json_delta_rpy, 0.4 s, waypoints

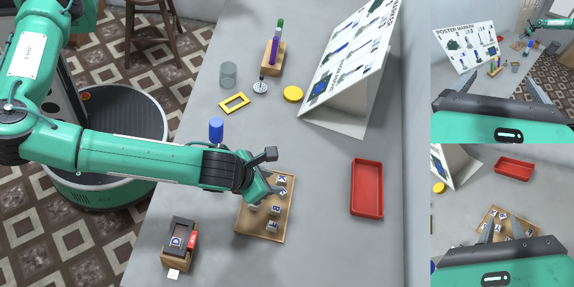R 551 -667 108, 66 21 -72, 30 -95 -1, 36. L 550 97 365, 22 -87 -45, -97 -23 -4, 110. Base. Camera 361 -1108 931, 7 56 -83, 99 -11 1

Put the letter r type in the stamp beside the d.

{"right": {"position": {"x": 23.3, "y": 4.5, "z": -40.1}, "rotation": {"roll": 0.2, "pitch": -1.1, "yaw": 12.5}}, "left": {"position": {"x": 0.2, "y": -0.2, "z": -0.1}, "rotation": {"roll": 0.0, "pitch": -0.1, "yaw": 0.0}}}
